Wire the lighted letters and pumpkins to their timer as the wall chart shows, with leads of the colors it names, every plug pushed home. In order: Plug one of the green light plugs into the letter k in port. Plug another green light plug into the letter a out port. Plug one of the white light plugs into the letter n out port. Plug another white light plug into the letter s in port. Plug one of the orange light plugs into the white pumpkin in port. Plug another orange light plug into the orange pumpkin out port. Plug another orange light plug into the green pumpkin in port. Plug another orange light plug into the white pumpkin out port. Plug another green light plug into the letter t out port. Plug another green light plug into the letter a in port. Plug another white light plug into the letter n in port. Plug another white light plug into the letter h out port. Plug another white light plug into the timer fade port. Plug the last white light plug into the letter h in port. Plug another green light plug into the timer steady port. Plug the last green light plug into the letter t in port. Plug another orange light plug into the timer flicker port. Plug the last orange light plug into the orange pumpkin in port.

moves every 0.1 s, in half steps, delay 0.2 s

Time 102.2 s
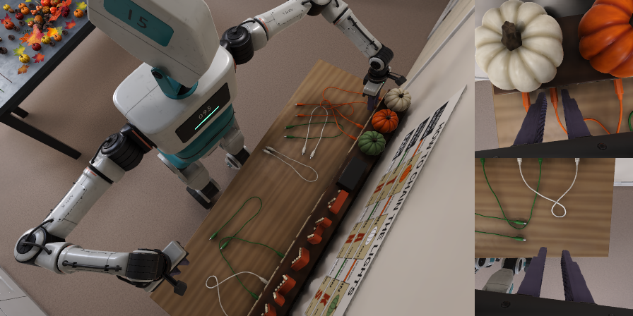C570 R433724239505600496431500427026e356670252 L615771398521597485443500418026e544677448

R511532520497536497500 L466440494501502502500
R518544530494550496500 L443424481504506505500
R520554535494560496500 L421420465505506509500
R521558537492564496500 L407426455506508511500
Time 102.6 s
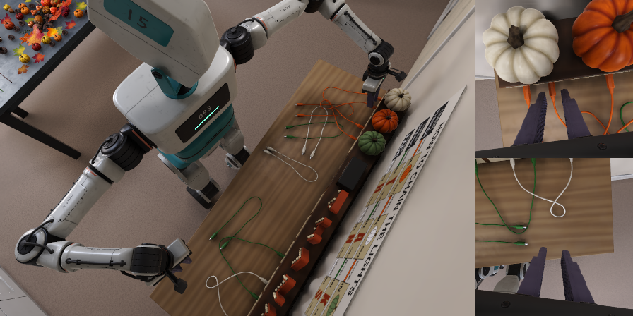C570 R435729243505600493418500443026e357670251 L609761397520597486442500418026e539677455

R521558537492566496500 L401430451508508510500
R523558537492566496500e556486477 L399430450508508510500
R523560537493566498500e573490473 L399428450508510510500
R523558537494566500500e581498473 L401430449506510513500
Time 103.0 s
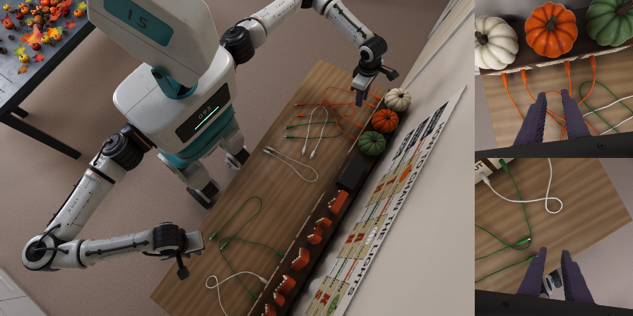C570 R439742251502599485401500488026e367669247 L589745388514598489438501422026e537677457

R522558539494566500500e589504476 L403432450506508513500
R521558537492566501500e597508482 L409436455508508510500
R520554535492564503500 L430452467505506509500
R517550532494556502500 L454470477503504508500
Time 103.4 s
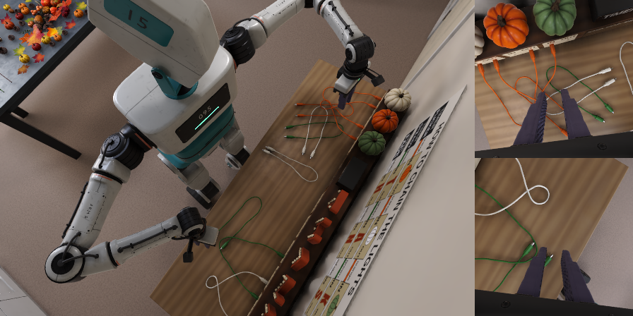C570 R444753258493598481405499531026e381669242 L571731379508599493434500425026e540674454

R515536525496542501500 L477488489501502504500
R510522516498526501500
R504510507500512500500
hold
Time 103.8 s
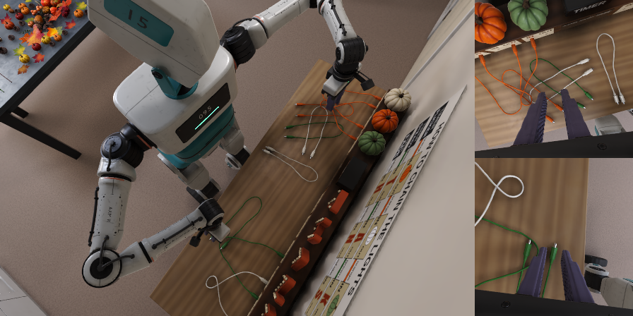C570 R448764265482597481427500568026e401674240 L560724374505600496431500427026e543670450

hold
hold
R500512500
R499526498499500498500
